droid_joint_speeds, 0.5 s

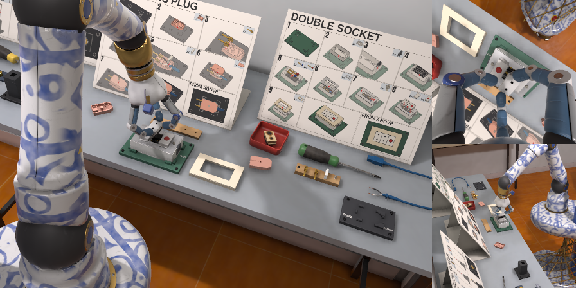R joints -44 19 -7 113 -16 52 -69, 414 190 80, 12 -24 -96, -43 86 -27, 35, tips 0 -20 129, 26 9 131, -26 9 132. Torso joints 464. Base. Camera -63 -413 798, 53 47 -70, 72 -69 9

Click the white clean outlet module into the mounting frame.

[0.01, 0.00, 0.00, 0.01, 0.01, -0.01, -0.02, 0.86, 0.000, 0.000, 0.000, 0.000, 0.000, 0.000, 0.000, 0.000, 0.000, 0.000, 0.000, 0.000, 0.000]
